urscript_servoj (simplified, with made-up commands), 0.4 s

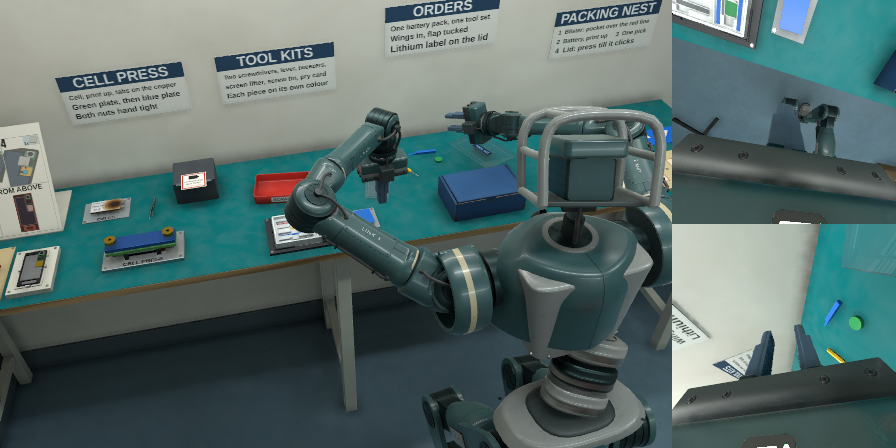R joints 103 23 -118 68 -133 11 -24, 747 -76 131, 83 45 -35, -30 -18 -94, 28. L joints 134 50 -117 105 -62 91 49, 422 243 172, 1 0 -100, 0 -100 0, 0. Torso joints 246. Base. Camera -719 609 1119, 74 -16 -65, -25 -97 -5
right: servoj([1.7959, 0.4063, -2.0561, 1.1804, -2.3254, 0.1871, -0.4217])
right: rq_move(191)
left: servoj([2.3417, 0.8734, -2.0477, 1.8334, -1.0902, 1.5914, 0.8517])
left: rq_move(255)
set_torso([0.246])
set_base([0.000, 0.000, 0.0000])

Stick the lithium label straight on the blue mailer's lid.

right: servoj([1.7960, 0.4062, -2.0556, 1.1808, -2.3260, 0.1884, -0.4216])
left: servoj([2.3417, 0.8745, -2.0478, 1.8338, -1.0903, 1.5913, 0.8511])
set_base([0.015, 0.055, 0.0724])
